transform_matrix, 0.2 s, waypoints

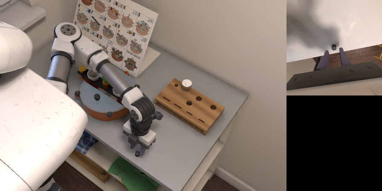R 468 -140 866, -12 0 -99, -1 -100 0, 33. Base. Camera 10 -496 1949, 49 36 -80, 59 -80 1
matrix: 0.992 -0.009 -0.123 0.468 -0.009 -1.000 0.005 -0.140 -0.123 -0.003 -0.992 0.866; gripper: 0.033
base: 0.000 0.000 0.000

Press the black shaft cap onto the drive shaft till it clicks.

matrix: 0.992 -0.010 -0.123 0.468 -0.009 -1.000 0.005 -0.140 -0.123 -0.004 -0.992 0.858
